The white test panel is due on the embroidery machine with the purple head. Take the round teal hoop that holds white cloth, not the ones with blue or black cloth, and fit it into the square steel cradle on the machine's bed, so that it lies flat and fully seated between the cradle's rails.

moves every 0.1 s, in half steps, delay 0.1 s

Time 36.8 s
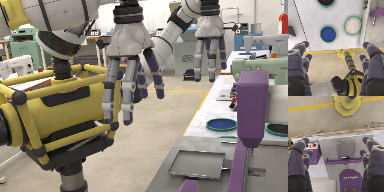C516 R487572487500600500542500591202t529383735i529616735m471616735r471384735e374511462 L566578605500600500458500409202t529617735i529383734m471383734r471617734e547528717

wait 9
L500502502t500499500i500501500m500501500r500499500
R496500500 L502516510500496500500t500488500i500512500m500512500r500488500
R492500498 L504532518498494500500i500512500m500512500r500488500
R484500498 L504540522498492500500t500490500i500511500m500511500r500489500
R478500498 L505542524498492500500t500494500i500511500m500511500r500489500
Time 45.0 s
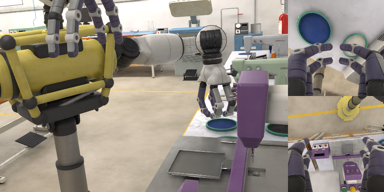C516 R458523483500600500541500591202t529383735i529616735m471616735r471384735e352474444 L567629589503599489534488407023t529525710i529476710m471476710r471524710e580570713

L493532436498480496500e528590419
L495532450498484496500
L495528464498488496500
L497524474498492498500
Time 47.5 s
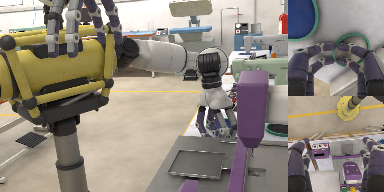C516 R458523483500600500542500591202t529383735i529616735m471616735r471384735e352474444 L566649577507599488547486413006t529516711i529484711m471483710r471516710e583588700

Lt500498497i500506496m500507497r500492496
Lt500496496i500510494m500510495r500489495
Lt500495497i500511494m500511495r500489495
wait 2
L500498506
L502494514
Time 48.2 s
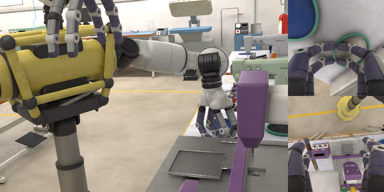C516 R458523483500600500542500591202t529383735i529616735m471616735r471384735e352474444 L566649577506599488548486413005t529515709i529485710m471483710r471515710e583588701

L500486520
L498472522i500507496
L492450516
L486432512
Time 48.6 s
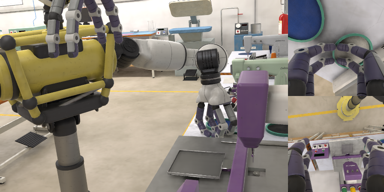C516 R458523483500600500542500591202t529383735i529616735m471616735r471384735e352474444 L565643581507599487547486413002t529515709i529487709m471483711r471514710e582582705

L478416510
L476410507
L478416502m500512493
L480432500
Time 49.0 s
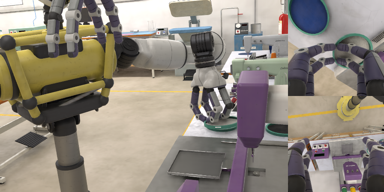C516 R458523483500600500542500591202t529383735i529616735m471616735r471384735e352474444 L560624583507599486547485413002t529515709i529487709m471483711r471514710e584579702

L490462500
L496486500
L500500498
hold
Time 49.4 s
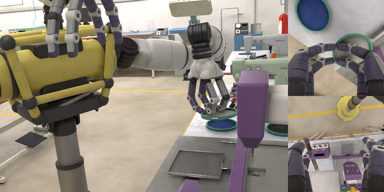C516 R458523483500600500542500591202t529383735i529616735m471616735r471384735e352474444 L558619583507599487547486413002t529515709i529487709m471483711r471514710e586580698

hold
hold
L490490478
L479480454502500500500
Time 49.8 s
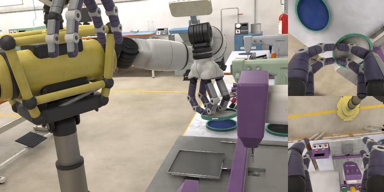C516 R458523483500600500542500591202t529383735i529616735m471616735r471384735e352474444 L558619581506599487547486413002t529515709i529487709m471483711r471514710e587582695

L475478437504502502500
L470478431504502502500t500497499i500506497m500513492e525530369
L466478423504502502500e525500371
L464482417504502500500e523476381
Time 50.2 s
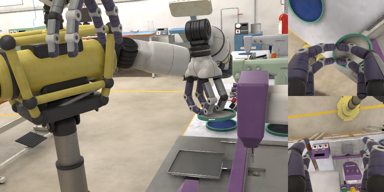C516 R458523483500600500542500591202t529383735i529616735m471616735r471384735e352474444 L551614567505599490547489412002t529515709i529487709m471483711r471514710e592587668

L462486413504502500500e517472384
L460488409502502502500e514464396
L460494409500502504500e510444414
L460500409500502504500e508432424
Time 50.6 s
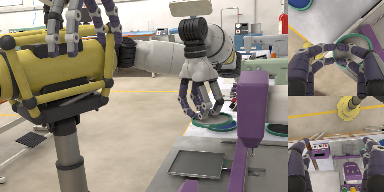C516 R458523483500600500542500591202t529383735i529616735m471616735r471384735e352474444 L543612548504600495546494411002t529515709i529487709m471483711r471514710e595579643

L460506407498502504500e504426432
L460508409498504504500e501422438
L460510413e495422438
Re498506498 L460512409496502504500e489438434
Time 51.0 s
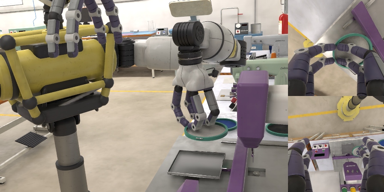C516 R458523483500600500542500591202t529383735i529616735m471616735r471384735e352474444 L534614528503600499545498410002t529515709i529487709m471483711r471514710e595561624

L462516415e485474434
L466516419496502504500e483478436
Re496500498 L470518433e485476450
L477514447t500497499m500514491e487488464
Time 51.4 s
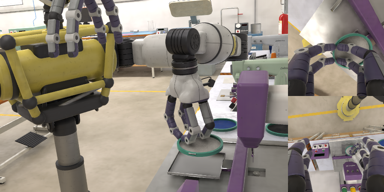C516 R458523483500600500542500591202t529383735i529616735m471616735r471384735e353474444 L526618511501600502544501410002t529515709i529487709m471483711r471514710e590554607

L485508466494500502500e494504482
L494504486e500504500
hold
hold
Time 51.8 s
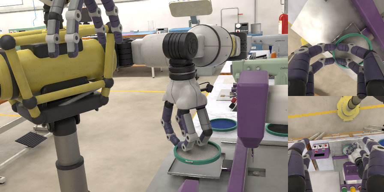C516 R458523483500600500542500591202t529383735i529616735m471616735r471384735e352474443 L524619507501600500544500410002t529515710i529487709m471483711r471514710e588554603

Lt500499500i500502499m500510493r500494497
L500508500
L500522500500500502500
L502530500504500504500
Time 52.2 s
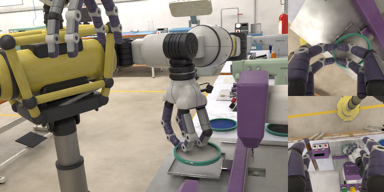C516 R458523483500600500542500591202t529383735i529616735m471616735r471384735e352474443 L524621507500600500544500410002t529515710i529487710m471483710r471515710e589555604

L502528498506500504500
L500522498506500504500
L498520500506500502500
L500516500506500502500t500497499i500505498m500507498r500492497
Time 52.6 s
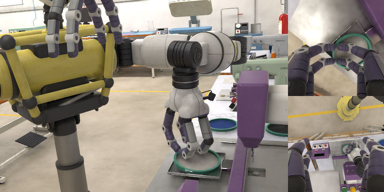C516 R458523483500600500542500591202t529383735i529616735m471616735r471384735e352474443 L524626507497600505544505410003t529515710i529487710m471485709r471513709e588558602

L502514500m500507497
L502510500502500500500m500507497
L500504500i500505497r500494497
Lt500499500i500502499m500505498r500497499
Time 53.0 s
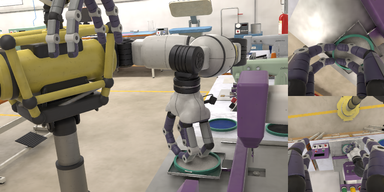C516 R458523483500600500542500591202t529383735i529616735m471616735r471384735e352474443 L524628507497600507543508410002t529515710i529487710m471485710r471513710e588559601

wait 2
Li500501499m500502498r500498499
Lt500500499i500501500m500500499r500500499
Lt500502500i500498500m500498500r500502500
Lt500505500i500496500m500496500r500504500
Lt500508501i500490500m500492500r500509500
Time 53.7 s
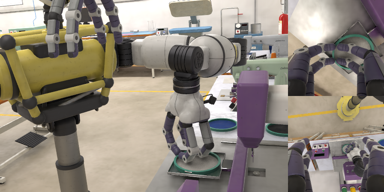C516 R458523483500600500542500591202t529383735i529616735m471616735r471384735e352474443 L524628507497600507543507410006t529517710i529486710m471483710r471515710e588559601

Lt500506500i500489500m500494500r500508500
Lt500503500i500490500
Li500494501m500499501
L500492500i500500501m500499501
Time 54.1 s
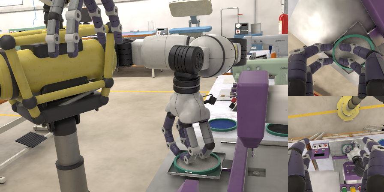C516 R458523483500600500542500591202t529383735i529616735m471616735r471384735e352474443 L524628507497600507543507410023t529523710i529474710m471478710r471522710e588559601

L500474500i500503500
L498448500498500498500
L494426502494500498500i500502500
L482412508494500498500t500510500i500491500m500490500r500510500
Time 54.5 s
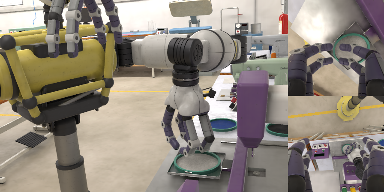C516 R458523483500600500542500591202t529383735i529616735m471616735r471384735e352474443 L524618507498600504544505410021t529523710i529477710m471477711r471523710e588554602

L468410515496500496500
L460418515496500496500e492436492
L460434513e492420500
L472458511500502500500e492444498
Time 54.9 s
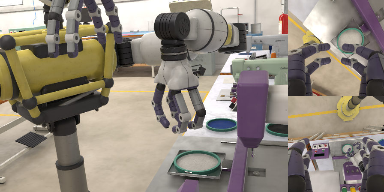C516 R458523483500600500542500591202t529383735i529616735m471616735r471384735e352474443 L517601510501600500544500410040t529533710i529468711m471468711r471532710e587541601

Le496478498
L498500500
hold
hold
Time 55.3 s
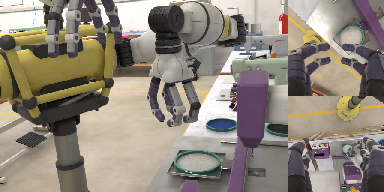C516 R458523483500600500542500591202t529383735i529616735m471616735r471384735e352474443 L515599510500600500543500410040t529533710i529467711m471467711r471532710e586538601

hold
hold
hold
hold
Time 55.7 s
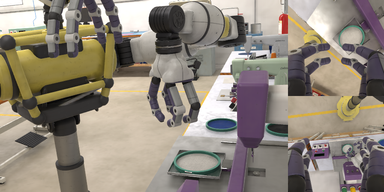C516 R458523483500600500542500591202t529383735i529616735m471616735r471384735e352474443 L515599510500600500543500410040t529533710i529467711m471467711r471532710e586538601

hold
hold
hold
hold
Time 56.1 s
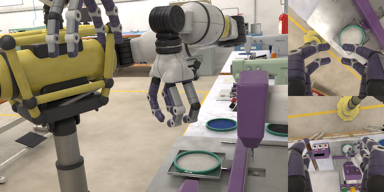C516 R458523483500600500542500591202t529383735i529616735m471616735r471384735e352474443 L515598510500600500543500410040t529533710i529467711m471467711r471532710e586538601

hold
hold
hold
hold
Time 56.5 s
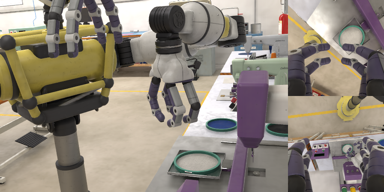C516 R458523483500600500542500591202t529383735i529616735m471616735r471384735e352474443 L515598510500600500543500410040t529533710i529467711m471467711r471532710e586538601

done
